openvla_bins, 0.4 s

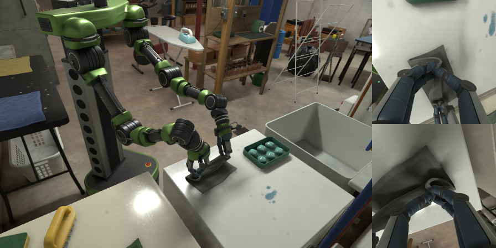R 45 203 944, -5 81 58, -98 8 -20, 0, tips 0 -12 145, 12 3 147, -12 3 146. L 175 135 996, 11 92 37, 27 33 -90, 0, tips 0 10 145, 12 -4 146, -12 -4 147. Camera 744, 5 -82 -58

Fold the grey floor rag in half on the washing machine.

128 128 128 128 128 128 0 128 128 128 128 128 128 128 128 128 128 128 129 120 132 122 0 128 128 128 128 128 128 128 128 128
